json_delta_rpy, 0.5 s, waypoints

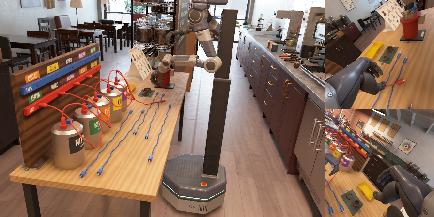R 290 -277 396, 37 30 -88, 78 41 47, 27, tips 16 26 124, 21 67 125, 4 68 126, -13 68 122, -27 70 110. L 315 35 159, -8 -18 -98, -79 61 -5, 20, tips 15 -29 124, 21 -64 125, 4 -65 125, -12 -65 122, -27 -67 110. Base. Camera 23 1914 734, 13 -92 -37, -99 -15 4

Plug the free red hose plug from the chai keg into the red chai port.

{"right": {"position": {"x": -0.7, "y": -0.4, "z": 0.1}, "thumb": {"thumb_x": 0.2, "thumb_y": -0.4, "thumb_z": 0.4}, "index": {"index_x": -0.3, "index_y": 0.5, "index_z": 0.5}, "middle": {"middle_x": 0.6, "middle_y": 0.6, "middle_z": -0.1}, "ring": {"ring_x": 0.1, "ring_y": 0.1, "ring_z": 0.5}, "little": {"little_x": -0.7, "little_y": -0.4, "little_z": -0.1}}, "left": {"position": {"x": -15.6, "y": -39.8, "z": -97.4}, "rotation": {"roll": 1.4, "pitch": -2.1, "yaw": -6.2}, "grip": 0.20, "thumb": {"thumb_x": 0.1, "thumb_y": 0.3, "thumb_z": 0.1}, "index": {"index_x": 0.0, "index_y": 0.3, "index_z": 0.0}, "middle": {"middle_x": 0.0, "middle_y": -0.1, "middle_z": 0.0}, "ring": {"ring_x": 0.0, "ring_y": 0.1, "ring_z": 0.0}, "little": {"little_x": 0.1, "little_y": 0.1, "little_z": 0.0}}, "base": {"forward": 0.0, "left": -0.3, "turn_left": 0.0}}
